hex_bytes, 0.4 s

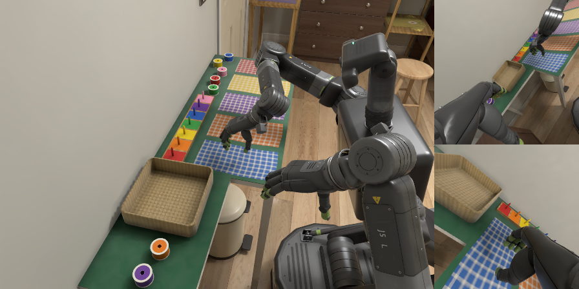R 61 721 790, 0 100 0, -96 0 27, 48, tips 15 15 125, 21 78 126, 4 78 126, -12 78 122, -27 80 109. L 163 515 402, 0 100 0, 81 0 -59, 96, tips 15 12 123, 21 -106 124, 4 -106 125, -13 -107 122, -28 -104 102. Base. Camera 1598, 0 67 75, 100 1 0

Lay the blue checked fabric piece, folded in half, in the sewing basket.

7FB7FF9848047FA7E58538018128048007FC8008017FC7FC800800800800800800800800800800800800000800800800800800800800800800800800800800800800800800800
